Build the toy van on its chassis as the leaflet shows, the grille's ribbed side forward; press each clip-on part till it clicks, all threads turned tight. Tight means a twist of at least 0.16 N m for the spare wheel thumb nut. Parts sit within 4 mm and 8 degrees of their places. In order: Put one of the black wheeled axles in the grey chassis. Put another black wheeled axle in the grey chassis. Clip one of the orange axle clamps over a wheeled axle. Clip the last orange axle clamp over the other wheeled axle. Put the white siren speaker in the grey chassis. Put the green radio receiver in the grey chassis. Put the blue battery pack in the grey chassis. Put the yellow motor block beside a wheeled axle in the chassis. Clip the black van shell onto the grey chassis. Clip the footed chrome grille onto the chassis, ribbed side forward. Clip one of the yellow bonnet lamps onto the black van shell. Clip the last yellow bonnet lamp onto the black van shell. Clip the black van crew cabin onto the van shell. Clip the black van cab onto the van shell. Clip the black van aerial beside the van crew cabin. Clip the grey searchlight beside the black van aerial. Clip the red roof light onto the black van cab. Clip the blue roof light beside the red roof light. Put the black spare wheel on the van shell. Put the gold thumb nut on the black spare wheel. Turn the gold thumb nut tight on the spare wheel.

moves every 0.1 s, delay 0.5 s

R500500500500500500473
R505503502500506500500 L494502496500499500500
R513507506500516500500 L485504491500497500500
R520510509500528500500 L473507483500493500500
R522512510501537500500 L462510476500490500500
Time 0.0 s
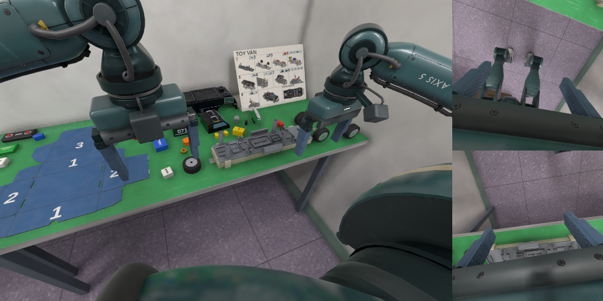C543 R554574332500600499410500457110e616539295 L470559304500600501590500543110e404518271 E475543

R523512510501542500500 L455512472500487500500
R522512509501543500500 L452513469500484500500
R521511509500543500500 L451514468499482500500
R520511509500543500500 L451514469499480501500e464510447
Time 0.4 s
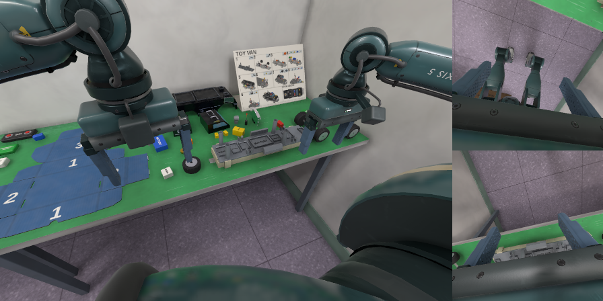C543 R559577334500600499402500478083e618526289 L464560300500600501588500547110e398520267 E475543

R522512510501543500500 L451513469499479501500e469510443
R525514511501543500500 L451513469499479501500e474512440
R528516512500543500500 L451513469499479500500e480514437
R531517514500542500500 L451513469499479500500e486513434
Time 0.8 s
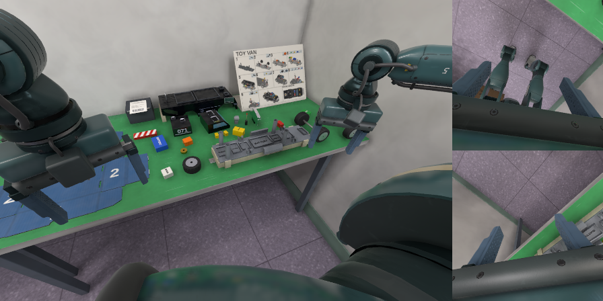C543 R568582339500600499408500540083e618517284 L444566287500600501575499566110e381525249 E475543

R530517513501541500500 L451513469499479501500e492511433
R526515511501542500500 L452513469499480501500
R523513510500543500500 L452513469500482500500
R521511509500543500500 L453513469500484500500
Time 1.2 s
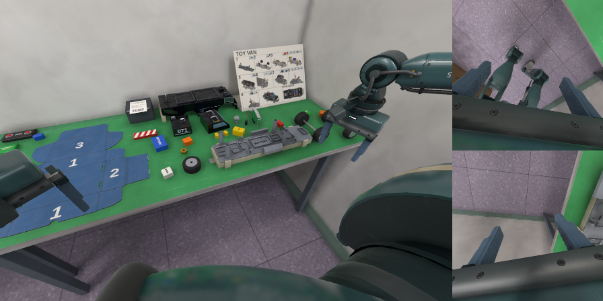C543 R579588343500600500450500587083e618514282 L424571274500600501552499586110e370530223 E475543

R520511509500543500500 L457512473500487501500
R520511509501543500500 L464510478499490501500
R521513509501542500500 L473507483499493500500
R522513510500540500500 L481504488500496500500
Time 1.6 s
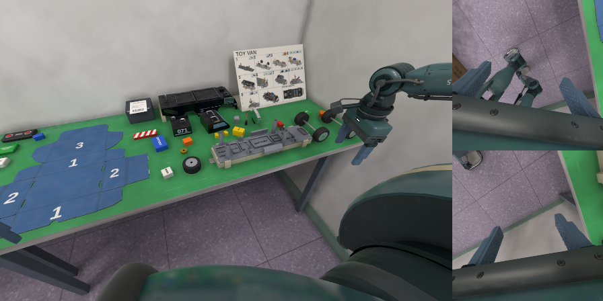C543 R590595349499600500510500599083e618515283 L403577261500600500525500597110e369536195 E475543

R520511509500532500500 L489503493500498501500
R516509507500522500500 L496501498
R510506504500512499500
hold
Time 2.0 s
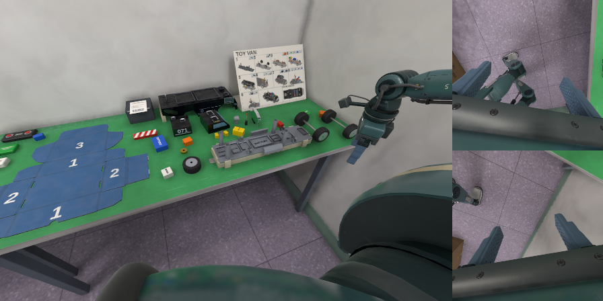C543 R599600353500600500567500574083e617516285 L387582251500600500509500600110e374538178 E475543

hold
hold
B504499499
B513495497
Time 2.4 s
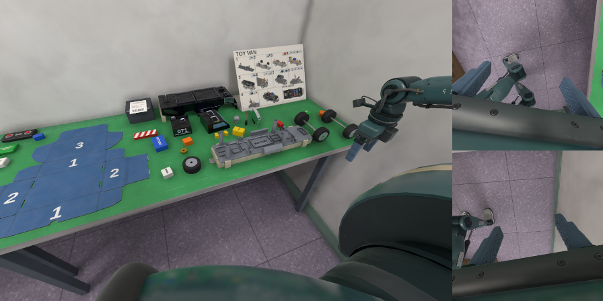C543 R606604355500600500589500546083e617519288 L385582249500600500507500600110e375538175 E475543

B526491494
B539486492
B550483490
B556480488
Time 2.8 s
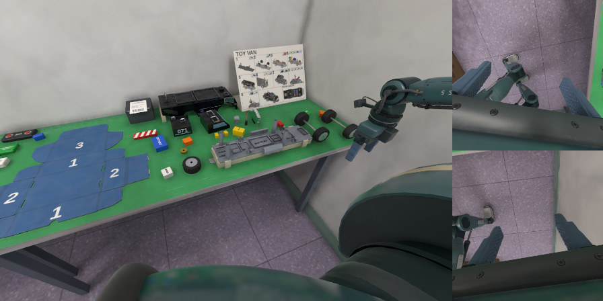C542 R606604356500600500589500546083e617519288 L385582249500600500507500600110e375538176 E475543

B559479487
B559479487
B555481488
B548483489
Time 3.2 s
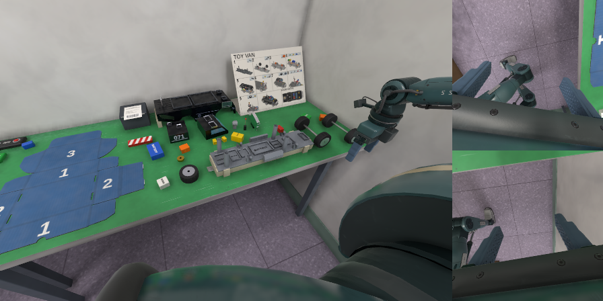C542 R606603356500600500589500546083e617519288 L385582249500600500507500600110e375538175 E475543

B539486491
B528490494
L500500499 B514495497
hold
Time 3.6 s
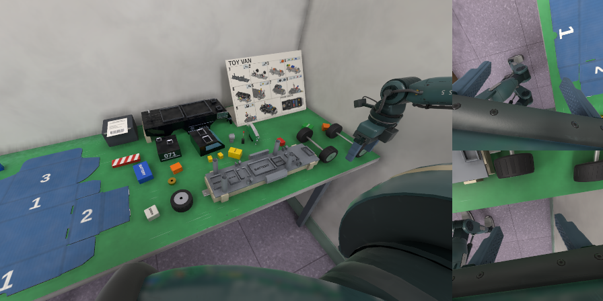C543 R606604355500600500589500546083e617519287 L385582249500600500507500600110e375538175 E475543

hold
hold
hold
hold
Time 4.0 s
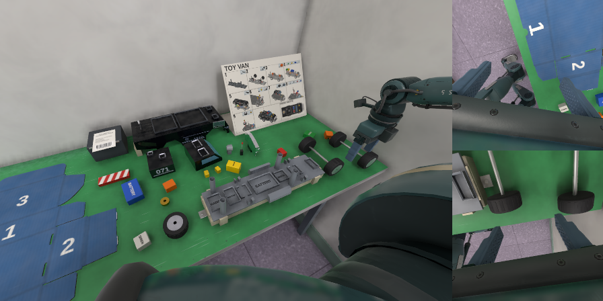C543 R606604355500600499589500546083e617519287 L385582249500600500507500600110e375538175 E475543

hold
hold
Re503507497
Re506514494
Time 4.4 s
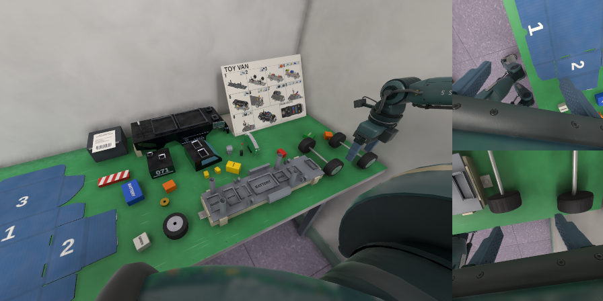C543 R606604356500600500589500546083e617519288 L385582249500600500507500600110e375538175 E475543

Re506516495
Re505515496
Re504513497
Re503511497
Re503512497
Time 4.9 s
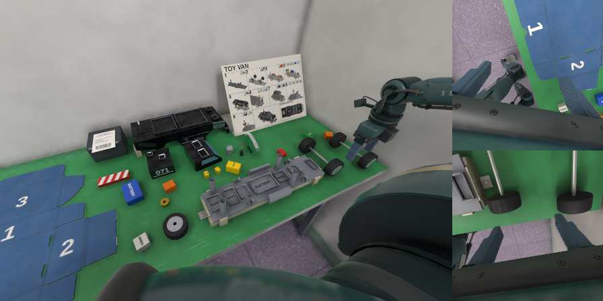C543 R606603356500600500589500546083e618522287 L385582249500600500507500600110e375538175 E475543

hold
R500500500e502509498
Re502510498
hold
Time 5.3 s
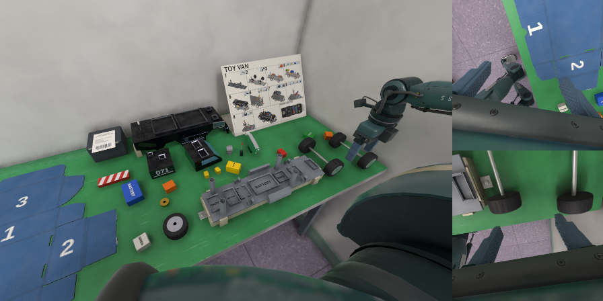C543 R606604356500600500589500546083e620527285 L385582249500600500507500600110e375538175 E475543

Re502508498
hold
Re501509499
hold
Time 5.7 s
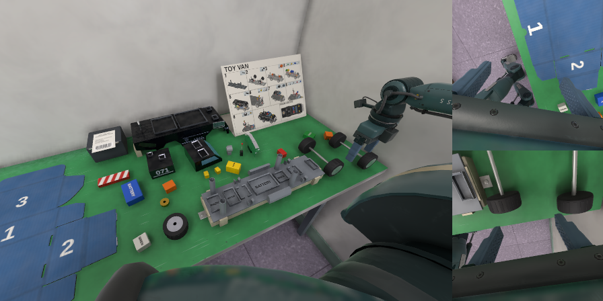C543 R606604356500600500589500546083e621532284 L385582249500600500507500600110e375538175 E475543

Re501509499 Le500501501
hold
Re500506500 Le500498500
hold
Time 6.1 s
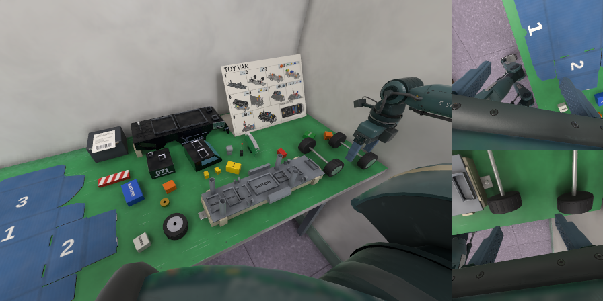C543 R606603356500600500589500546083e621534284 L385582249500600500507500600110e375538175 E475543

hold
hold
hold
R508500503
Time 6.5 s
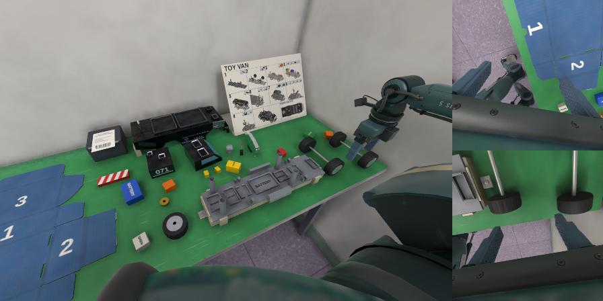C543 R606603356501600500589500546083e622537283 L385582249500600500507500600110e375538175 E475543

R517501507500501500500
R526502512
R531502514
R531501514500501500500
R526501512
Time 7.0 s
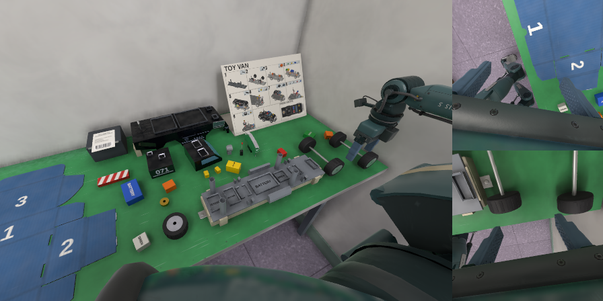C543 R606603356500600500589500546083e622537283 L385582249500600500507500600110e375538175 E475543

R519501509
R513500506
R507500503
hold
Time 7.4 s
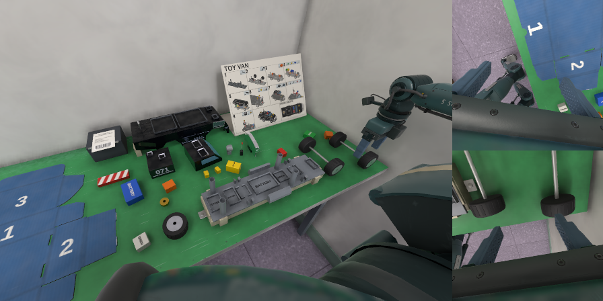C543 R617604361500600500589500545083e620538288 L385582249500600500507500600110e375538175 E475543

hold
hold
R507502502
R513506504
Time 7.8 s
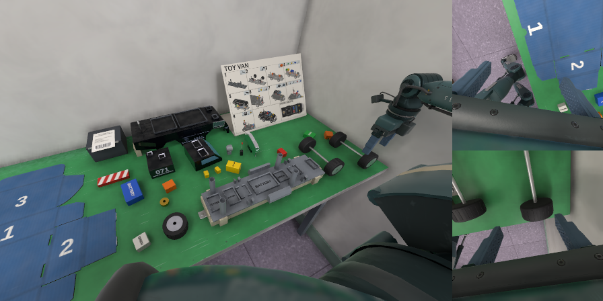C543 R625604365500600500590500545083e619539291 L385582249500600500507500600110e375538175 E475543

R510513503
R504519501
R500521500
R500521500
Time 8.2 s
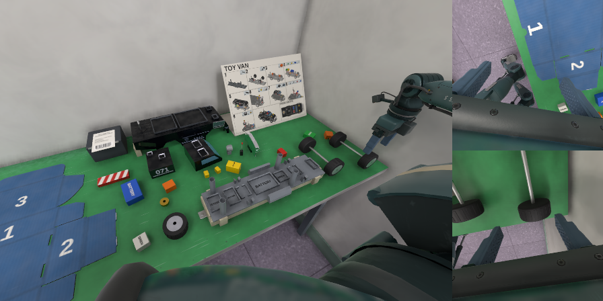C543 R626604365500600500590500545083e619539291 L385582249500600500507500600110e375538175 E475543

R500521500
R500521500
R500518500
R500514500
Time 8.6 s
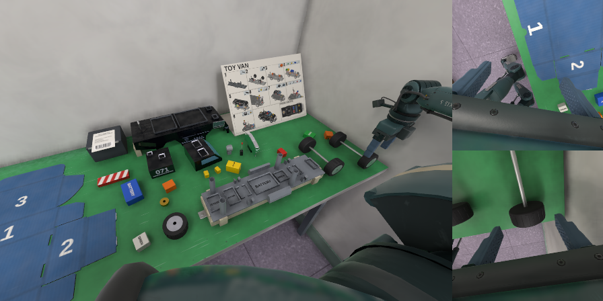C543 R628611366500600500590500545083e617540293 L385582249500600500507500600110e375538175 E475543

R500508500
R500503500
hold
R500500500500500500467
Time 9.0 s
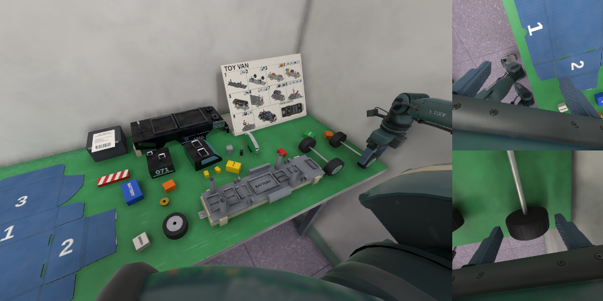C543 R628620366500600500590500544083e616541296 L385582249500600500507500600110e375538175 E475543

hold
hold
hold
hold
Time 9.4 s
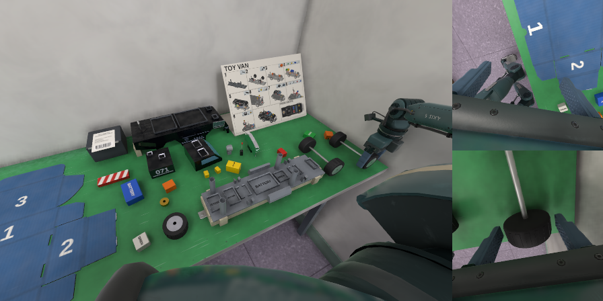C543 R629622366500600500590500544083e616542296 L385582249500600500507500600110e375538175 E475543

hold
hold
hold
R500489500
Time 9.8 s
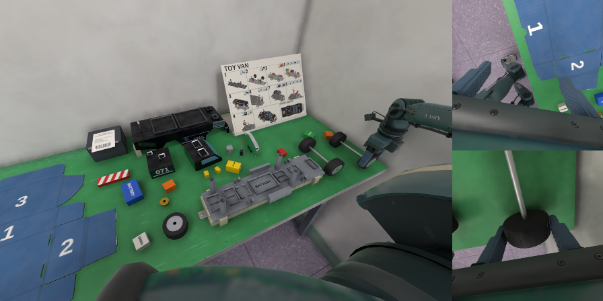C543 R629622366500600500590500544058e616542296 L385582249500600500507500600110e375538175 E475543

R499477500
R494463498
R487456494
R474460488500501500500
R461470483
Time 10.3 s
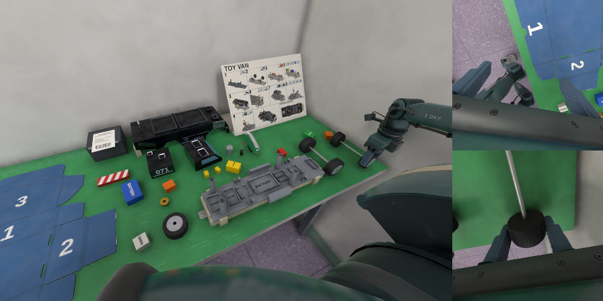C543 R628622366500600500590500544052e616541296 L385582249500600500507500600110e375538175 E475543

R452482480
R448491478
R446496476
R446497477
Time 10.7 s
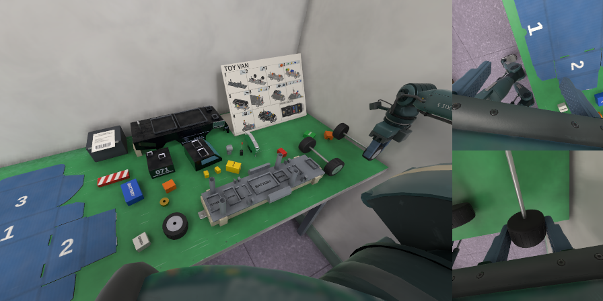C543 R625606364500600500590500544052e619538289 L385582249500600500507500600110e375538175 E475543

R446497477e502502497
R446497477500501501500e499503502
R447496477e498503506
R449497478
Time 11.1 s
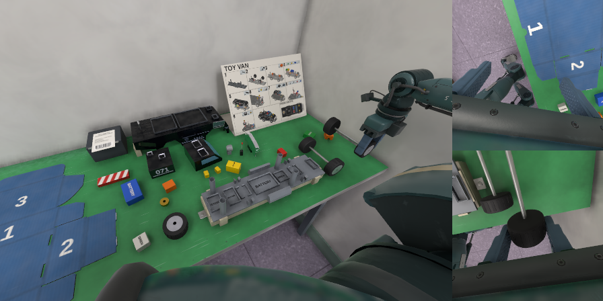C543 R604599355501600500590499544052e622535282 L385582249500600500507500600110e375538175 E475543

R456498482
R466501485
R479506491
R490510496
